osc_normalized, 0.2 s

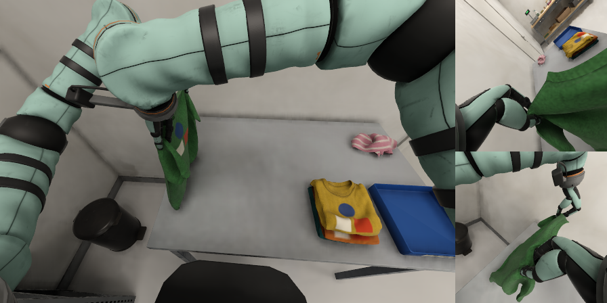R 365 173 319, -24 17 -96, 97 7 -23, 0, tips 14 33 105, 19 43 105, 3 40 106. L 592 175 319, 9 -4 -99, -38 92 -7, 0, tips 13 -33 105, 22 -40 105, 2 -38 106. Base. Camera 126 8 591, 64 6 -77, 8 -100 -1

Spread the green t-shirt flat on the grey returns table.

[-0.004, -0.116, -0.117, -0.034, 0.034, -0.062, 0.99, 0.000, 0.000, 0.000, 0.000, 0.000, 0.000, 0.000, 0.000, 0.000, 0.003, -0.125, -0.115, -0.034, -0.024, 0.001, 1.00, 0.000, 0.000, 0.000, 0.000, 0.000, 0.000, 0.000, 0.000, 0.000, 0.000, 0.000, 0.000]
